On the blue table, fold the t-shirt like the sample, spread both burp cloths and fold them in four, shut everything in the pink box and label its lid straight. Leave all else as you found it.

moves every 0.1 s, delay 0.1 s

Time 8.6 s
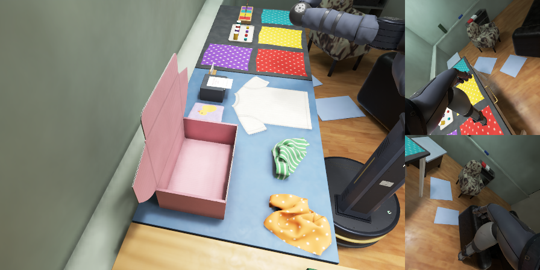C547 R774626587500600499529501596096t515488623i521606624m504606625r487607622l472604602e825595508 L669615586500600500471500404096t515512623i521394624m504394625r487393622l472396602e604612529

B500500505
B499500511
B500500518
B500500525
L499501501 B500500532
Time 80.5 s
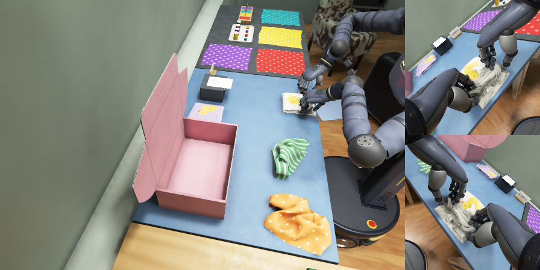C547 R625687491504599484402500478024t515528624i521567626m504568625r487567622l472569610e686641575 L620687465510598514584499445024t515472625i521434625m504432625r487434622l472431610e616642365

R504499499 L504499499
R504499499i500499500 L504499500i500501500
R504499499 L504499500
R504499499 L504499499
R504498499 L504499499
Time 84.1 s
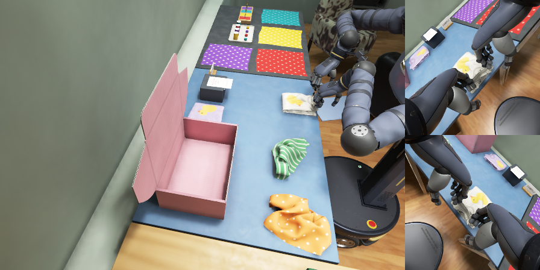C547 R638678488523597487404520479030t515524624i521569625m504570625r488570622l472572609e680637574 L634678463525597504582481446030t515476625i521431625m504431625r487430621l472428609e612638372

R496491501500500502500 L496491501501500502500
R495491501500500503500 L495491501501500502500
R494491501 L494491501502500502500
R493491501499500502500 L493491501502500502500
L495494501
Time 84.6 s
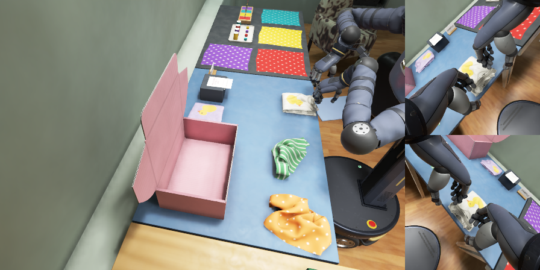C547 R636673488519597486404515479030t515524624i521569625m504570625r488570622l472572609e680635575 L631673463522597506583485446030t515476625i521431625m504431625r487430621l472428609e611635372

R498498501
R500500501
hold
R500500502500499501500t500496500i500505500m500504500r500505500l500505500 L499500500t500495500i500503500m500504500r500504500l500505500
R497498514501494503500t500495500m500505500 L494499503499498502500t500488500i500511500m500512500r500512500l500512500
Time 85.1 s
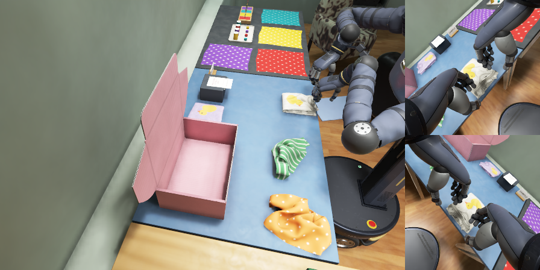C547 R634672488517597485403514479030t515524624i521569625m504570625r488570622l472572609e680634575 L630671463521598507583486446030t515476625i521431625m504431625r487430621l472428609e611634371

R494495528501488505500 L489497506499496504500i500511500
R493495534501486506500 L488497509498495505500t500491498i499504499m500502499r500506500l501505500
R493496534501486506500 L487498509498495506500t500498500i500503500m500502500r500503500l501502500
R492497531501485506500 L488499509499495506500t501491497i500505499m500504499e495495515
R491498528501485506500 L489499508499494505500t502479492i499513496m500509498
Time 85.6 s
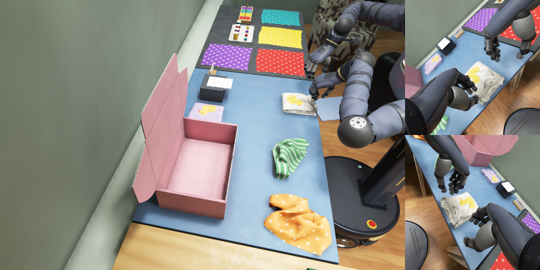C547 R631670502511599490409507460040t515519624i521574625m504575625r488575622l472577609e695627582 L624671466513599506587491452008t515463624i521440625m504440625r487441622l472439609e610634377

R491499526501485505500 L490500508498494505500t500498499i500502499m500501499
R491500525501485504500 L491500509498495504500t499508503i500497501m500498501
R490501524502485504500 L491501509498495503500
R490502522502485503500 L491502508499494502500
R490503520501484502500 L492504509499494502500
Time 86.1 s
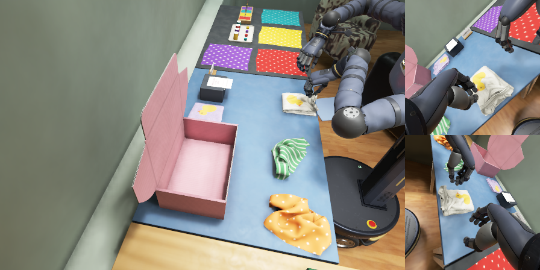C547 R626669516504600495423500436040t515519624i521574625m504575625r488575622l472577609e704623585 L618671471505600504592497461004t515462624i521443625m504443625r487442622l473440609e608632385

R490504520501484502500e494498499 L493505509498494502500
R489506519502484502500 L495506510498495502500
R489506518502484502500 L495506510498495502500
R489508516502484502500 L495507510499494502500
R490508513502486502500 L496507509499494502500
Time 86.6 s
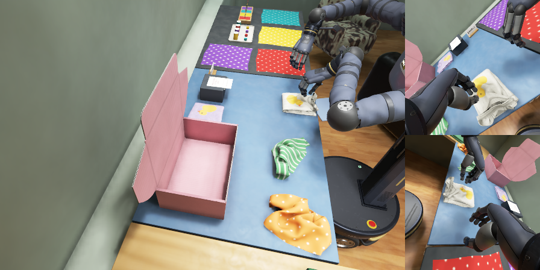C547 R620672527502600498445499416040t515519624i521574625m504575625r488575622l472577609e701623584 L615673476501600501596499471006t515464624i521443625m504443625r487442622l473440609e607634394

R494505507501491502500 L498505506
R498501502501497501500
hold
L501499499
hold
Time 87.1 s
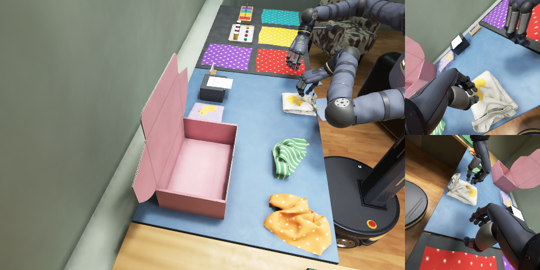C547 R617674531500600500457500410040t515519624i521574625m504575625r488575622l472577609e698625583 L613676479500600500597500477006t515464624i521443625m504443625r487442622l473440609e608635398

hold
R499500501
hold
hold
hold
L500507500
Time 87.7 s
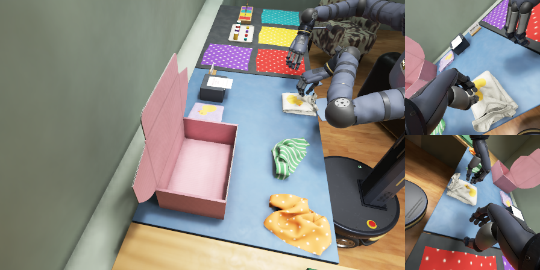C547 R617674531500600500457500410040t515519624i521574625m504575625r488575622l472577609e697625583 L613675479500600500597500476006t515464624i521443625m504443625r487442622l473440609e608635398

L499514500
L499517501
L500516501e502505500
L500516501e502504500
L500516500
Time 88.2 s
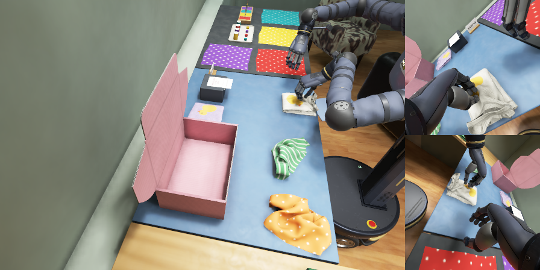C547 R617674531500600500457500410040t515519624i521574625m504575625r488575622l472577609e697625583 L613682479500600500597500476006t515464624i521443625m504443625r487442622l473440609e609638397

L500516500500499499500
L500515500
L500509500
L500503500
hold
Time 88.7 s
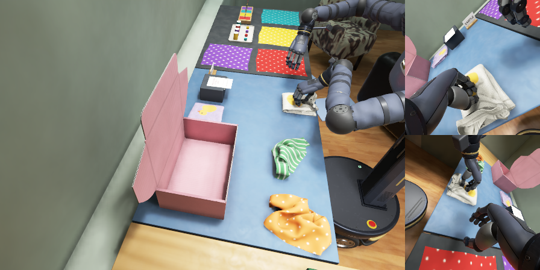C547 R617674531500600500457500410040t515519624i521574625m504575625r488575622l472577609e697625583 L613690479501600500597499477006t515464624i521443625m504443625r487442622l473440609e610641397

hold
hold
L500501500i500500501
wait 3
L500501500
hold
Li501500499
hold
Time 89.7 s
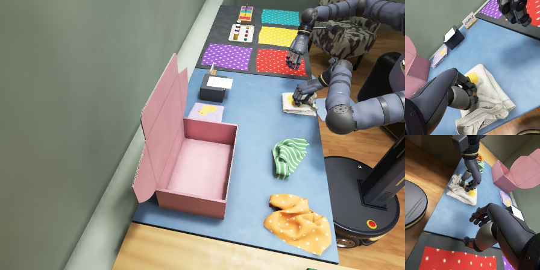C547 R617674531500600500457500410040t515519624i521574625m504575625r488575622l472577609e697625583 L613690479501600500597499477006t515464624i521443626m504443625r487443622l473440609e610641397

hold
Li500499500
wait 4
Lt500508499i499493500m500493500r500493500l500493500
L502501499t500518499i499482500m500487500r501489500l500489500
L503501499t500529498i499472499m500482500r500478500l500480500
L503501499t500537497i499464497m500477500r500475500l499478500
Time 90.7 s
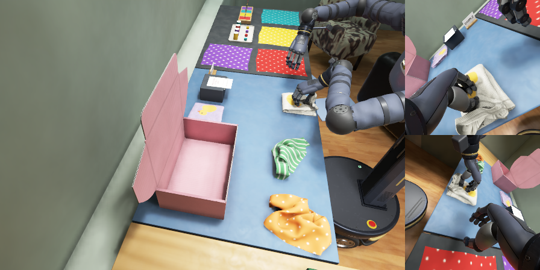C547 R617674531500600500457500410040t515519624i521574625m504575625r488575622l472577609e697625583 L613690479501600500597499477019t515470624i521436625m504437625r487437622l473434609e610641397

L503501499t501533496i499469496m500472499r500481500l500483499
L503501499t501523496i499479496m501476498r500488500
L503500499t500499501i501501501m501483498
L503500499t499487504i501514504m500501500r500503500l500501500
L504501500t500473504i501522504m500513501r500506500l500502500
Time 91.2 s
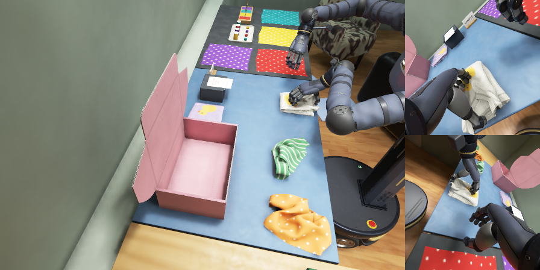C547 R617674531500600500457500410040t515519624i521574625m504575625r488575622l472577609e697625583 L615690479500600500597500477096t516511620i520396622m505402623r487409622l472411609e611642397

L504501500t500492502i501507502m499507502r500499500l500496499
L503501499t500492501i500507501m500503501r500502500l500500501
L503501499t501482498i500513499m500505500r500504500l500504500
L503501499t501481498
L504501499t500490499m500506500r500507500l500506500
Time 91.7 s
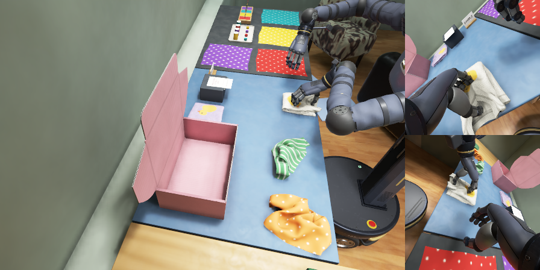C547 R617674531500600500457500410040t515519624i521574625m504575625r488575622l472577609e697625583 L617691478500600500597500477058t515487625i521416626m504411625r487414622l472413610e611643397

L504501499t500498500i500507500m500508500r500511500l500509500
L503501499t499501500i500505500l500509500
L503501499t500502500m500505500r500508500l500508500
L503501499i500502500m500503500r500505499l500505500
L504501499t500502500
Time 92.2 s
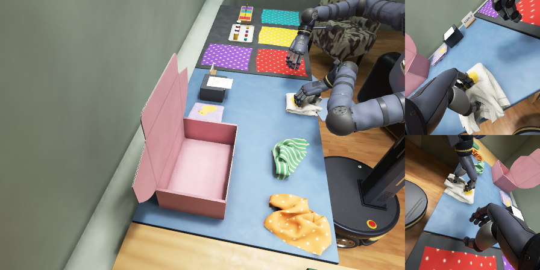C547 R617674531500600500457500410040t515519624i521574625m504575625r488575622l472577609e697625583 L618691478500600500597500477038t516477624i521428625m504422625r487427622l472425609e611643397

L504501499r500502500l500502500
L504501499m500501500r500502500
L503501499t500501500
L503501499
L503501499
